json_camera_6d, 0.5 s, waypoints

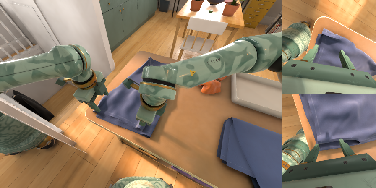R 19 76 421, -9 47 88, 38 -80 47, 66. L -164 28 464, 7 54 84, 26 -82 51, 69. Base. Head 0 53. Camera 462, 0 -61 -80
{"right": {"position": [0.019, 0.076, 0.421], "rotation": [-0.921, -0.374, 0.109, 0.379, -0.798, 0.469], "gripper": 0.066}, "left": {"position": [-0.164, 0.028, 0.464], "rotation": [-0.964, -0.178, 0.200, 0.257, -0.820, 0.512], "gripper": 0.069}, "base": [0.000, 0.000, 0.000], "head": [0.001, 0.919]}

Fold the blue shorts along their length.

{"right": {"position": [-0.007, 0.107, 0.432], "rotation": [-0.921, -0.369, 0.123, 0.379, -0.781, 0.496], "gripper": 0.069}, "left": {"position": [-0.165, 0.054, 0.467], "rotation": [-0.919, -0.264, 0.292, 0.382, -0.777, 0.501], "gripper": 0.069}, "base": [0.000, 0.000, 0.000], "head": [0.001, 0.918]}
